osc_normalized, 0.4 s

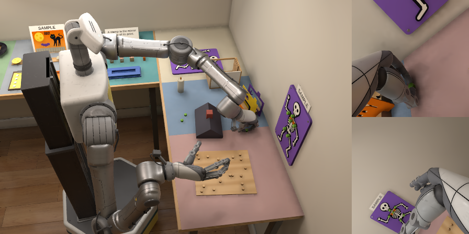R 434 -405 295, 84 54 3, 54 -84 0, 104, tips 9 -10 133, 25 112 135, 7 113 135, -11 113 131. L 723 -132 5, 7 12 -99, -100 2 -7, 2, tips 18 -38 122, 19 -65 124, 7 -47 80, -11 -43 71. Base. Camera 148 -1020 1233, 16 64 -75, 97 -25 0

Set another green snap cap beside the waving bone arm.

[0.000, 0.000, 0.000, 0.000, 0.000, 0.000, -1.00, 0.000, 0.000, 0.000, 0.000, 0.000, 0.000, 0.000, 0.000, 0.000, 0.000, 0.000, 0.000, 0.000, 0.011, 0.247, 0.000, 0.000, 0.000, 1.00, 0.006, -0.025, -0.005, 0.001, 0.021, -0.004, -0.001, 0.001, -0.032, 0.000, 0.000, -0.025, 0.000, 0.000, 0.000]
